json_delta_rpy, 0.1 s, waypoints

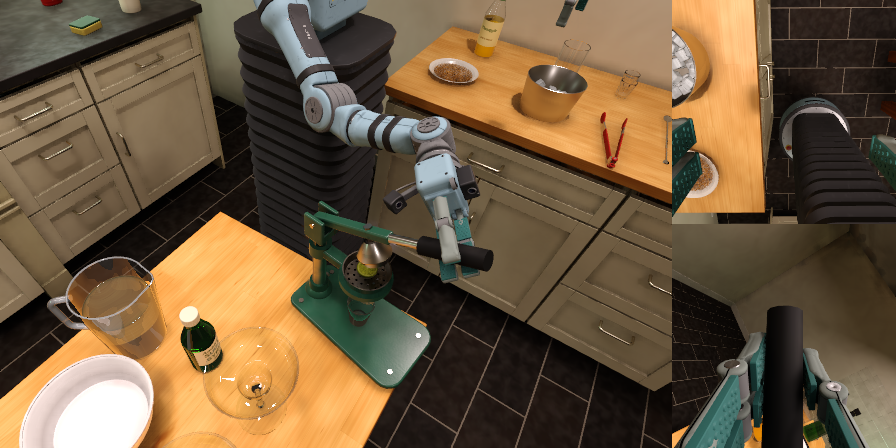R 611 -559 315, 52 -85 -1, -44 -28 86, 25. L 552 213 354, 0 0 -100, 0 -100 0, 120. Camera 644 -900 702, -34 58 -74, 83 56 5

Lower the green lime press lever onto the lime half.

{"right": {"position": {"x": 11.6, "y": -2.6, "z": -30.3}, "rotation": {"roll": 1.9, "pitch": 8.7, "yaw": 0.7}, "grip": 0.15}, "left": {"position": {"x": -0.8, "y": -0.9, "z": 0.3}}}
